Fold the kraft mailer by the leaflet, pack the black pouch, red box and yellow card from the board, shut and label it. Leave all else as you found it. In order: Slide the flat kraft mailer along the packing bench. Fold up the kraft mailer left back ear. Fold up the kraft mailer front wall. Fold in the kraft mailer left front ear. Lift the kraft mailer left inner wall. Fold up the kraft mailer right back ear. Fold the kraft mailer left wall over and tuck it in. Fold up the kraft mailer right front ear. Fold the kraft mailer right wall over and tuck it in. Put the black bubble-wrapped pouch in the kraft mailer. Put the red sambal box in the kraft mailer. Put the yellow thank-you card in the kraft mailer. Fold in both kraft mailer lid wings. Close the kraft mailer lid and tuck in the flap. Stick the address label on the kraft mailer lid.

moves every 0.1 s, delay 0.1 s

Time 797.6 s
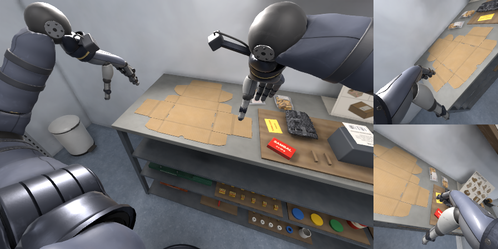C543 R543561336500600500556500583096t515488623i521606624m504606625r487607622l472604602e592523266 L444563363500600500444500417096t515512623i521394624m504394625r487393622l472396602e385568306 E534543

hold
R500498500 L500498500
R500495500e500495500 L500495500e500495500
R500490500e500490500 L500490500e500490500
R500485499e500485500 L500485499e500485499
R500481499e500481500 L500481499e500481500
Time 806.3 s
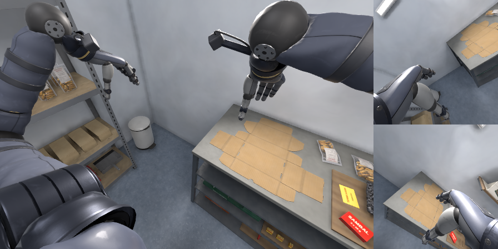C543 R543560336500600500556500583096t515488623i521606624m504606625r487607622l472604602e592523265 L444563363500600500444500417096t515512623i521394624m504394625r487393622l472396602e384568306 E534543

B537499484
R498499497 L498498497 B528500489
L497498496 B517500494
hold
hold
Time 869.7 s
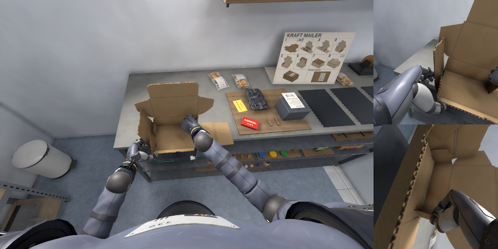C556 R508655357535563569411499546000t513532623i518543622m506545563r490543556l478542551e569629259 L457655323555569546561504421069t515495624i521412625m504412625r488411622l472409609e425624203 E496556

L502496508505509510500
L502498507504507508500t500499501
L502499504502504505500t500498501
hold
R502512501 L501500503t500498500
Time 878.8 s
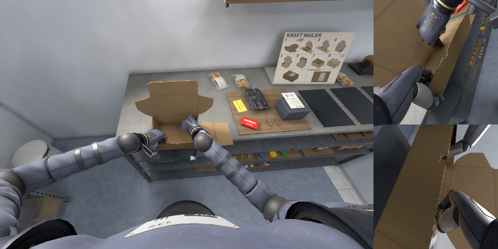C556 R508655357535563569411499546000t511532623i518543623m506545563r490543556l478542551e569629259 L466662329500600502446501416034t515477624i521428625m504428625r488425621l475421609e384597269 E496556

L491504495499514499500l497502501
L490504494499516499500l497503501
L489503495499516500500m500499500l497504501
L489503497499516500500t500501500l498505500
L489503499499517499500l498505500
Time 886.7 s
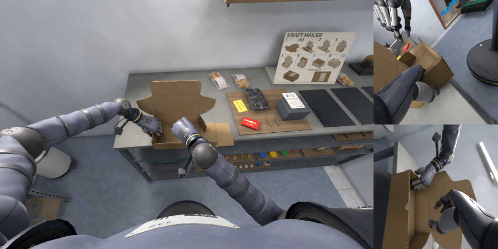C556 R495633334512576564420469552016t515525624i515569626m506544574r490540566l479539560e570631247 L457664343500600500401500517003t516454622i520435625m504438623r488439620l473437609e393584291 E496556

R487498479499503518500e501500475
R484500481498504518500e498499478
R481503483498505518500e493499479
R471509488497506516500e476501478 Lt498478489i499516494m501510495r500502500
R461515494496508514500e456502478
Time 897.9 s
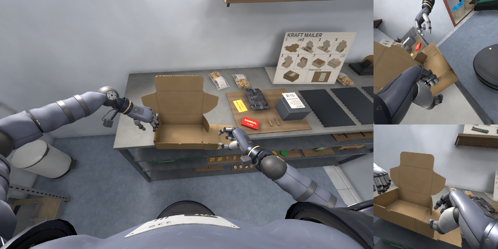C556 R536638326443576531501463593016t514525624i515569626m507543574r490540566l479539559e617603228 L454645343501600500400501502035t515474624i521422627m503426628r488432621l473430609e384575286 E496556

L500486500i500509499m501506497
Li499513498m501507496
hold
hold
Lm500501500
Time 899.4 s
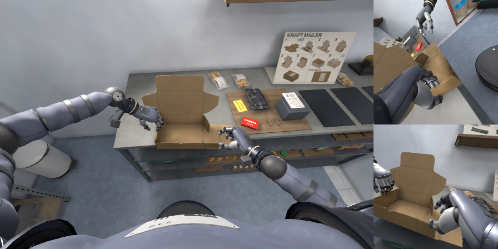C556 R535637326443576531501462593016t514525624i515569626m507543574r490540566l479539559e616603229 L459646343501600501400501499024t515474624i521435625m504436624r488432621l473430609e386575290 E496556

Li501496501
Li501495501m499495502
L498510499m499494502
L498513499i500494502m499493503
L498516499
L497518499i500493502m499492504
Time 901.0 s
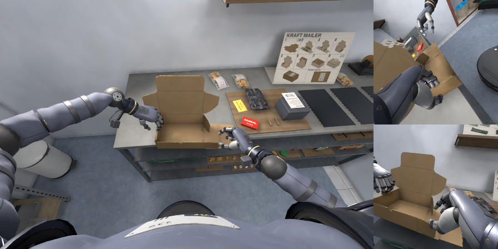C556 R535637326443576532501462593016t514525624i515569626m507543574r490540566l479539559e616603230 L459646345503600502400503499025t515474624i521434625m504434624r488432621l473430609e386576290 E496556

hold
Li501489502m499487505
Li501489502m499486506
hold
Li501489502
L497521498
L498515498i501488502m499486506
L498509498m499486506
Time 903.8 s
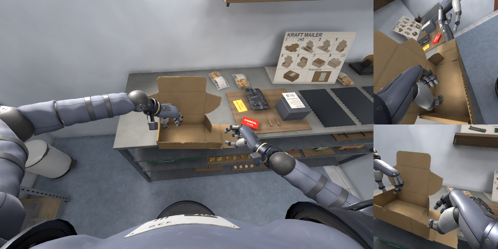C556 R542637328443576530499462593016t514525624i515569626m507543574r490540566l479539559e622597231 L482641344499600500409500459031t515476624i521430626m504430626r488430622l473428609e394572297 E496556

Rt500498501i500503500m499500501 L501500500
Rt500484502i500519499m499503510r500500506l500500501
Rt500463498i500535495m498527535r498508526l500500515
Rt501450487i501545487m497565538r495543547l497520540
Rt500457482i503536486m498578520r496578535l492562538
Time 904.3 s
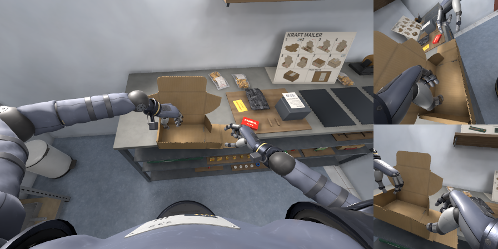C556 R542637328442576530499463593046t514508626i515589625m505548590r490540576l479538564e621597231 L483641344499600500409500459031t515476624i521430626m504430626r488430622l473428609e394572297 E496556

Rt499475484i503520490m500555500r499579508l490583506
Rt500491492i504512492
Rt501497496i504507495m501510495r502518491l499523485
Rl500507492
Rt500507506i501490508m500493507r500491508l503492508 Lt500509501i500492500m500492500r500492500l500492500
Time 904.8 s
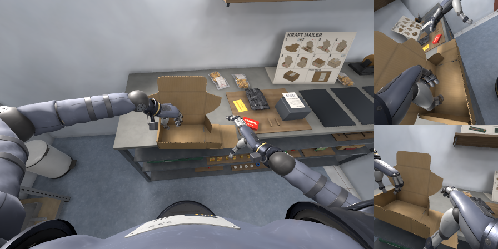C556 R542637328443576530499462593096t515464607i520629608m504627610r487629606l469621588e621597231 L483641344500600500409500459031t515476624i521430626m504430626r488430622l473428609e394572297 E496556

Rt500512510i500488510m500489510r500488510 Lt500517501i500483500m500484500r500487500l500483500
Ri500488509m500488509r500488509l502490509 Lt500523500i500477500m500479500r500479500l499478497
Rt500508505i500488508m500487508r500487508l500488509 Lt500518499i500482499m500482499r500483500l500485497
Rt500505503i500488507m500487507r500487507l500490507 Li500491499r500488500
Rt500504502i500488506m500488505r500488505l500490506 Lm500496500
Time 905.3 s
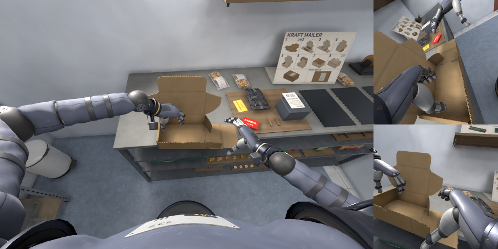C556 R542638328443576530499463593096t515476616i521615619m504615620r488615617l472610598e621597231 L483641344500600500409500459076t515498625i521407626m504408626r488409622l472405607e394572297 E496556

Rt500504502i500488504m500488502r500489502l501492505 Ll500499500
Rt500506503i500490502m500489501r500494500
Rt500508504i500493501m500494500r500495500
Rt500507504m500497500r500496500
Rt500510503
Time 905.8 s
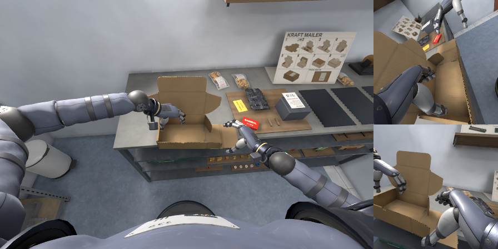C556 R542637328443576530499462593096t515485621i521597625m504597625r488599621l473598606e621597231 L483641344500600500409500459083t515502624i521404625m504404626r488404622l473404607e394572297 E496556

Rt500510502
Rt500503501i500497500m500498500
Rt500509502i500493500m500496500
Rt500502500i500500501m500499500
Rt500510501i500498501m500499500
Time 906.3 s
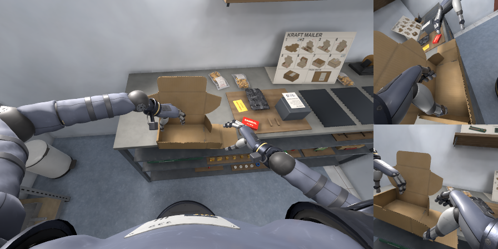C556 R542637328443576530499462593082t515496625i521593626m504594625r488596622l473598606e621597231 L483641344500600500409500459083t515502624i521404625m504404626r488404622l473404607e394572297 E496556

Rt500498499i500504499m500502500
Rm500502500
Ri500503499
R497508501 L500512500
R491522504 L499532500
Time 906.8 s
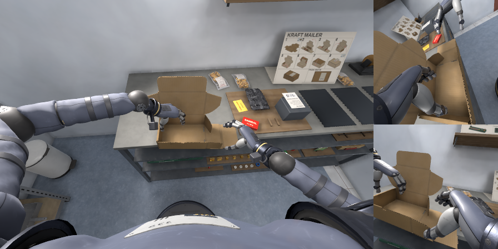C556 R542637328443576530499462593082t515498625i521596625m504595625r488596622l473598606e621597231 L483641344500600500409500459083t515502624i521404625m504404626r488404622l473404607e394572297 E496556

R486531506 L499547500
R484533507 L499551500e512523498
R488526513498501501500 L499543499e511518499
R495512524495501503500 L499529500
R499504531491501505500 L500516500
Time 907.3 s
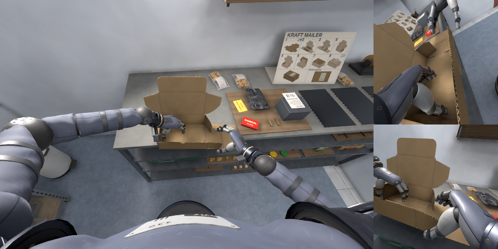C556 R536653334442576529501465594083t515498625i521596625m504596625r488596622l473598606e613609238 L482665344500600500409500459083t515502624i521404625m504404626r488404622l473404607e400583297 E496556

R500504531486502507500 L499508500500500500500
R496505527484503508500 Lm500498501
R491506523484504508500t500502500 Lm500497501
R486506517484504509500 L498507499t500499501m500496501
R483507512484504510500t501504500
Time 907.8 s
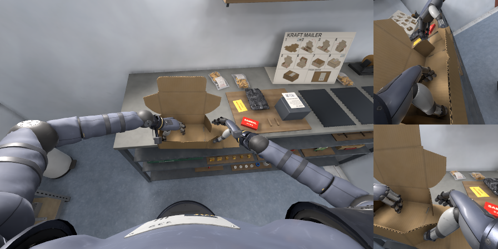C556 R533655347433573514507488599085t514495624i521596625m504596625r488596622l473598606e614605257 L483666345501600501409501459083t515503624i521404625m504407625r488404622l473404607e400584297 E496556

R479506506485504509500e491502521 Lm500495501
R474503499487503507500t503502501e489507513 Lm500494501
R469500494491502505500t504501501e485513505
R465497491494501503500t505500501 Lm500493501
R471496493t504498500
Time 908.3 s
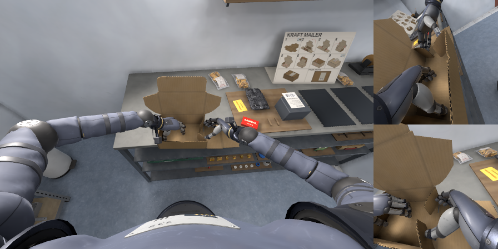C556 R521656348423564501513515598081t513500625i520597625m504596625r488596622l473598606e609607267 L482666345501600501409501459082t515503625i521404625m504407625r488404622l473404607e399584297 E496556

R486498497 Lt500499500m500492501
Rt501497499
Rt501497499i501500500 L499507499m500492501
R500501502t500497499 Lm499492501
Rt499497500i501501500 Lm499491501
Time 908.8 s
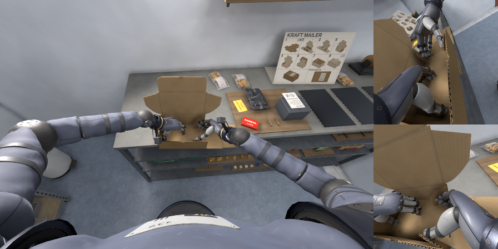C556 R514655346422563500513517598081t517500624i521595625m504596625r488596622l473598606e605611266 L483666345501600501409501459082t515502625i521404625m504406625r488404622l473404607e400584297 E496556

Rt499497500
Rt499498500 Lt500500499
R511500498501500500500t498509500i500491500m500491500r500492500l500496502 Lm499491500
R530499492504500499500t498512500i500488500m500488500r500488500l500493503
R544498488506500499500t499511500m500490500r500489500l500492503 Lt499500500
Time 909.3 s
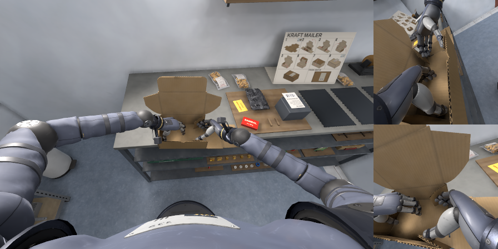C556 R515655345423563500513516598078t516500625i521593625m504593625r488594622l473597606e607610265 L483666345501600501409502459082t515502624i521404625m504405625r488404622l473404607e400584297 E496556

R546498485506501499500t500513500i500493500m500496500l500492502
R545499483507503499500t502527496i499486499m500493499
R543500480509505499500t502532493i499482498m500490498 Lm500494501
R541500477509506499500t499490500i500505500m500501500
R540501475509507498500 Lm500495501
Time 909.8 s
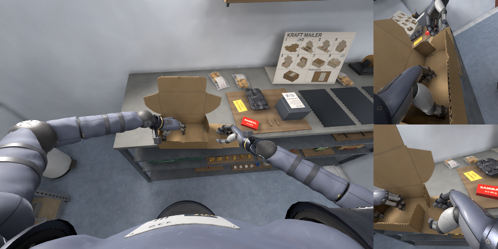C556 R542654335425564514519501598022t517536621i520569624m504577624r488583622l473586610e621599242 L483666345501600501409502459084t515502624i521404625m504402625r488404622l473404607e400584297 E496556

R529502482506505499500
R512502492 Lt500500501
R502502501500501500500 Lt500500501m501496500
Lm501497500
hold
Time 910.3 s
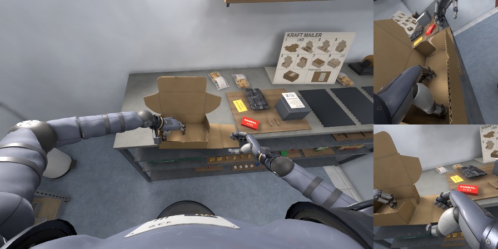C556 R551654329427564523525493597057t515511624i521583625m504583625r488583622l473586610e621598231 L483666345501600501409502459084t515502625i521404625m504403626r488404622l473404607e400584297 E496556

hold
L500500501500500500500
Lm500497501
Lm500499500
Lm500503500
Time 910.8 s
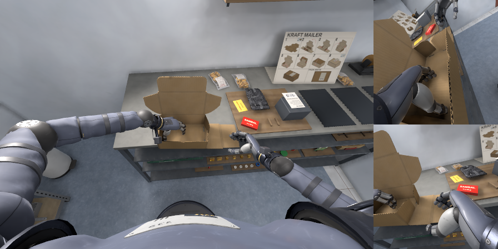C556 R551654329427564523525493597057t515511624i521583625m504583625r488583622l473586610e621598231 L483665345501600501409502459085t515503625i521404625m504400626r488404622l473404607e400584296 E496556

hold
R502501496 L499501499t500496501i500502501m499500500
R507503487499501500500 L499503499t500489501i499506501m500501500
R511504480499502500500 L498505498499500501500t500484501i499508501m500503500
R512504478499502501500 L498507497t500482501i500507501m500504500
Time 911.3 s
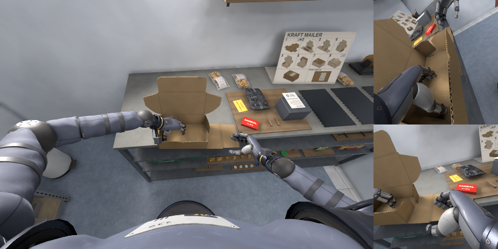C556 R553655326427564523525494597057t515511624i521583625m504583625r488583622l473586610e621597228 L483665345501600501409501459083t515502625i521407626m504401625r488404622l473404607e399584296 E496556

R514506475498503501500 L498508498t501485500
R517509467496503501500 L498508499499501500500t501490500i500502500
R515509469496503501500 Lt501494500i500501500m500501500
R507505484 Lt501498500i500499500
Lt501500500i500498500
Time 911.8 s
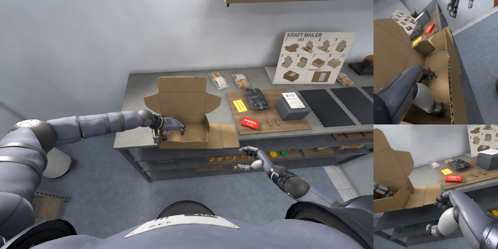C556 R561658311427564524531499595057t515511624i521583625m504583625r488583622l473586610e621591214 L482665345500600500409500459074t515496625i521409626m504404625r488404622l473404607e400584297 E496556

Lt500501500i500497500
Lt500502500
Lt500503500i500496499
R500503501499500500500 Lt500504500m500499500
R499517505497499502500 L498508498
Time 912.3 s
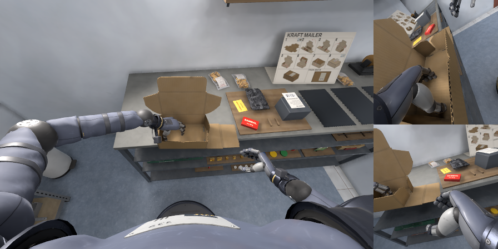C556 R561659310427564524531499595057t515511624i521583625m504583625r488583622l473586610e620591213 L482665345500600500409500459077t515497625i521407626m504405625r488404622l473404607e400584297 E496556

R499534509495499504500 Li500499500
R499543512494499504500
R499542513494499503500 Lt501504499
R498528522496499502500 Li500499500
R496509531
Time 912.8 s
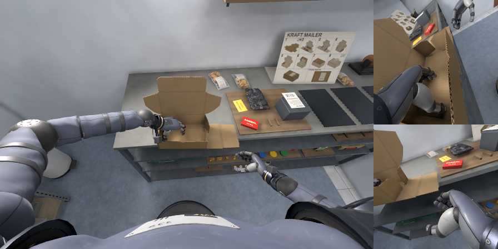C556 R560677315423561517529510595057t515511624i521583625m504583625r488583622l472586610e620599231 L482666345500600500409500459078t514498625i521405625m504405625r488404622l473404607e400584297 E496556

R495486524500499499500
R494468511500498499500
R492460504501496499500
R488459504502494499500
R483461508505490498500
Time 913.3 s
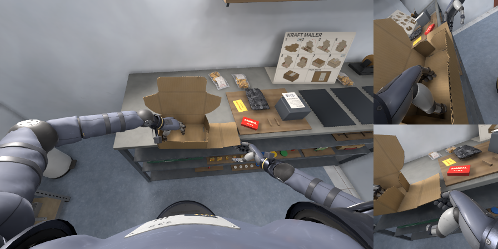C556 R558667324423562514525509596057t515511624i521583625m504583625r488583622l472586610e624594236 L482666345500600501409500459078t515498625i521405625m504405625r488404622l473404607e400584297 E496556

R480464510507487496500
R480471508509485495500i501499500
R481479506510485494500
R481484506510485494500
R482487506510486494500
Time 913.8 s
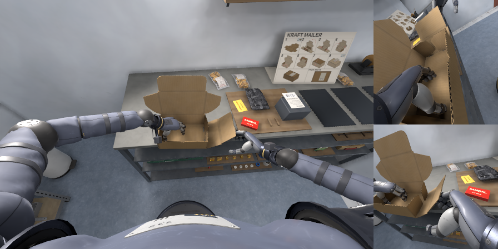C556 R548650327425566505502495600057t515510624i521582625m504583625r488583622l473586610e630583247 L482666345500600501409500459078t515498624i521405625m504405625r488404622l473404607e400584297 E496556

R482489506511486494500i500501500
R482490505511486494500
R482492505511486494500
R481494506510485494500i501502500
R481495506510485494500
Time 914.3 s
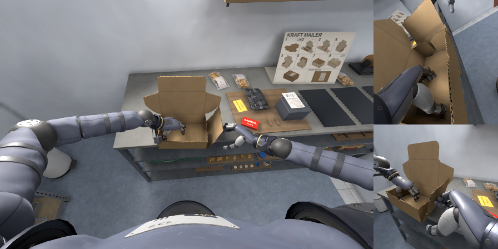C556 R538644329434575500471474592057t515510624i521582625m504583625r488583622l473586610e629578263 L482666345500600501409500459078t514498624i521405625m504405625r488404622l473404607e400584297 E496556

R482495507510486494500i500502501
R481496506510486494500i500502501
R482497506510485494500
R484500506509485493500i500502500
R485502506508485492500
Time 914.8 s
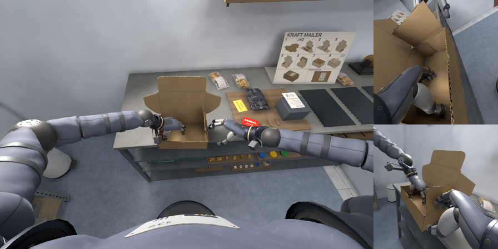C556 R529642332442582499447464576057t515510624i521582626m504583625r488583622l473586610e626574275 L482666345500600501409500459078t514498624i521405625m504405625r488404622l473404607e400584297 E496556

R485504506508485492500
R486505507507485492500i501505500
R487506506507485491500
R488506506507486491500i501505499
R491504504504491494500e488493517
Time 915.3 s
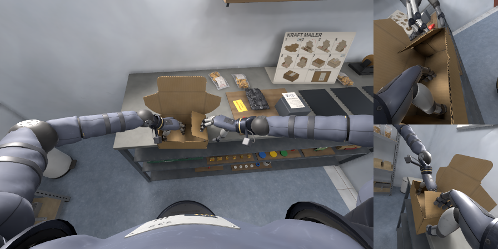C556 R523644335456590498423463552058t515510624i521583626m504583625r488583622l473586610e619566291 L482666345500600501409500459079t514499624i521405625m504405625r488404622l473404607e399584297 E496556

Ri500499500m500502501
Ri500497500
Rm500503501
R499503501499499500500t500504500i500497500m500499501r500497500l500498500
R497506503501495496500t500506500i500494500m500496501r500495500l500496500
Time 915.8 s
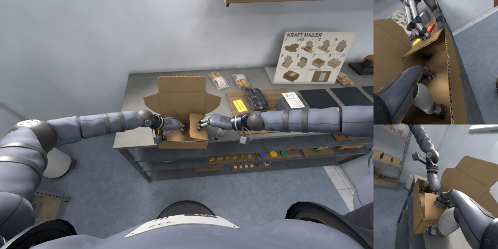C556 R521645336461592498417466544057t515510624i521584625m504581624r488583622l473586610e616564295 L482666345500600501409500459079t514499624i521405625m504405625r488404622l473404607e399584297 E496556

R496511506502490492500r500495500
R495513508503488490500t500504500i500495500m500495500r500495500l500497500
R496513508503488489500t500504500i500495500m500495500r500495500l500497500
R498513508503488489500t500504500m500496500r500495500l500497500
R499515508503488490500t500504500i500496500m500501500r500495500l500497500
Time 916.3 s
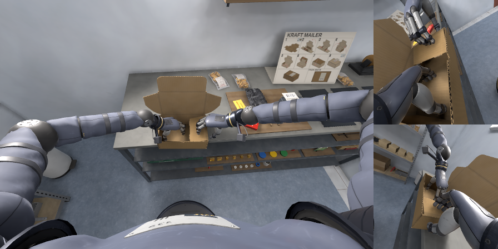C556 R520650339476597497406478524042t515518624i521575625m505575625r488575622l472580610e605557308 L482666345500600501409500459079t514499624i521405625m504405625r488404622l473404607e400584297 E496556

R499517509503488490500t500504500i500496500r499500500l500497500
R500518508502488490500t500504500i500496500l500497500
R500518508502489492500t500504500i500501500l500497500
R500518507502490493500t500504500l500496500
R501518506501490493500t500504500m500501501l500496500
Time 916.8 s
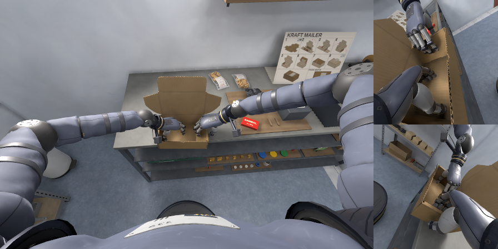C556 R521658342492600499400492504036t515523624i522573625m504577625r487575622l472575610e594555315 L483666345500600501409501459079t514498624i521405625m504405625r488404622l473404607e400584297 E496556

R500516506501491494500t500503500i499500500l500496500
R500511504501495497500t500503500l500496500
Rt500503500l500495500
Rt500503500i500499500l500495500 L498508498
Rt500503500l500494500
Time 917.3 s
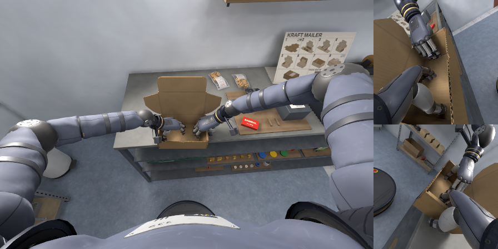C556 R521664344500600500400500491033t515529624i521576625m504578626r487575622l472568610e587558318 L482666345500600501409500459079t515499624i521405625m504405625r488404622l473404607e400584297 E496556

Rt500503500i500499500l500494500
Rl501499500
Rt500505498i500496499m500497499r501499500l501508499
Rt502519493i500489498m500493498r501497499
Rt503531486i500482496m500490497r501495499
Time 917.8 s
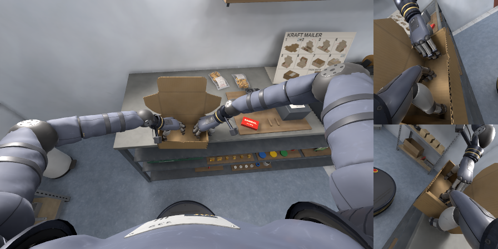C556 R521664344500600500400500491030t515531624i521575625m504577625r487574622l473567610e587558318 L482666345500600501409500459079t515499624i521405625m504405625r488404622l473404607e400584297 E496556

Rt504532485i500480495m500491498r500495499
Rt504531485i499480495l500498500
Rt504531485i499481495m500493498r500497500
Ri499482495m500494498r500497500
Rt504527487m500495499l500498500
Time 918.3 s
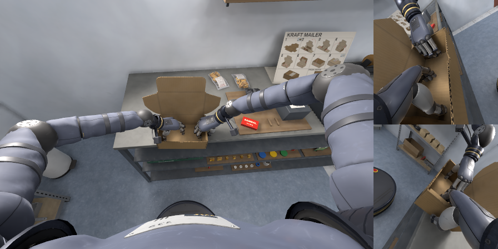C556 R522665344500600500400500491014t515539622i521568624m505568623r488568621l473571609e587558318 L482666345500600501409501459081t514501624i521405625m504407624r488404622l473404607e399584297 E496556

R496498501t504526487i500485495m500496499r500497500
Rt503522489i500487496m500497500r500497500
Rt503523489i499486496m500497500l500498500
R496498501500499500500m500496499r500497500
Rt502524488i499484495m500496499
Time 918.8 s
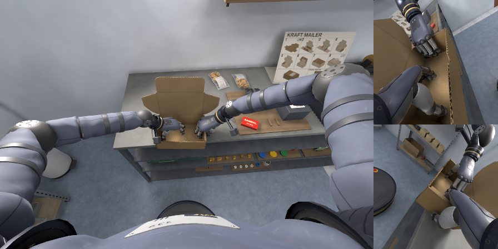C556 R522665344500600500400500492004t516545621i521564624m505564623r488564621l473569609e587558318 L482666345501600501409501459082t514503624i521405625m504407624r488404622l473404607e399584296 E496556

Rt503525487m500495499r500497500l500499500
R496499501500500500500m500495498r500497499l500499500
Rt503526486i500483494m500495498
Rm500495498r500497499l500499500 L499505498t501494501i500507500m500497501r500508500l500506502
Ri500484494r500498500 L499487498t502483501i500513500m500500501
Rt502526486l500499500 L499465498t502469500i500519500m501505501
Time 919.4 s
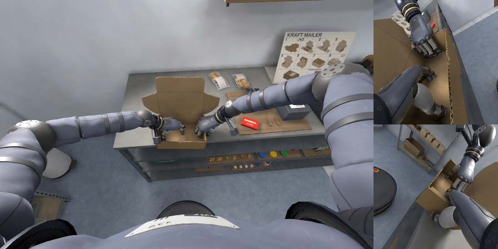C556 R522664344500600500400500491003t516545622i520563624m504563623r488561621l473567609e587557318 L482665344500600500409500459078t514500624i520408626m504406625r488408622l473409609e399584296 E496556

Ri500483494m500494498r500497499 L500449500500499500500t503460494i500522498m500512500r500504500l499500500
L502448497501498499500t503465490i500521496m500515498r500509500l499505499e487475501
L506459491503495496500t499507501i501501500m500503500r500505500l499502499e485483495
Rt502525487i499482493m500493497l499499500 L509472485506492492500t498515505i501498502m500507501r500511500l499507499
L511483481507490489500m500511501r500512500l499510500
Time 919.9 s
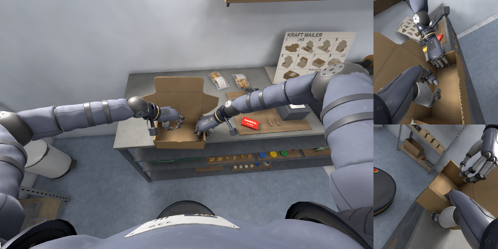C556 R521664344500600500400500491003t516545622i521564625m504563623r487561621l473566609e586557318 L483642342504600504411506454027t516466622i521431624m504418625r488418622l473417609e392574295 E496556

L511489480508489488500t499504501r500511500l500510500
Rr501496499l500498500 L512492480508488489500t501490497i499506499m500501499l500506500
L511493482508489490500t500501500i500501500m500503500
L506496490505494494500i500499500
Rt501524487m501492496l500498500
